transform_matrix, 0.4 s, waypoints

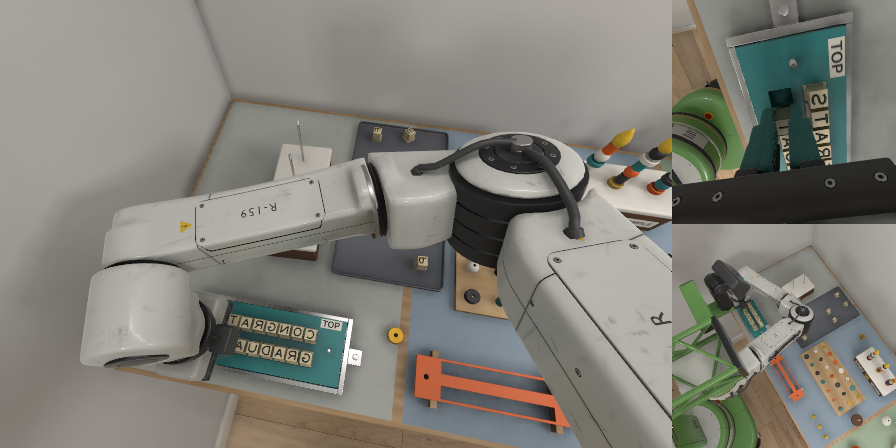R 516 383 847, 0 1 -100, 100 1 0, 15. Base. Head 11 64. Camera 503 207 1351, 43 8 -90, 19 -98 0
matrix: -0.014 1.000 0.002 0.516 1.000 0.014 0.010 0.383 0.009 0.002 -1.000 0.847; gripper: 0.015
base: 0.000 0.000 0.000
head: 0.190 1.122

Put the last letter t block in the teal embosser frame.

matrix: -0.014 1.000 0.003 0.516 1.000 0.014 0.010 0.383 0.010 0.003 -1.000 0.844; gripper: 0.030
head: 0.193 1.120
